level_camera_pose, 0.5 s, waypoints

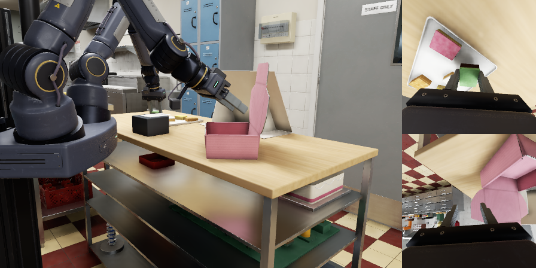R 94 92 794, 76 58 31, -38 1 92, 53. L -227 208 1531, 7 97 23, -96 0 29, 41. Base. Camera 1103, 0 20 98, 100 -1 0
R523523448576558531462501592053 L443552633507597523404500529041 B500500500

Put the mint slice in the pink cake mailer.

R523523448576558531462500592053 L464541607516597517427500569038
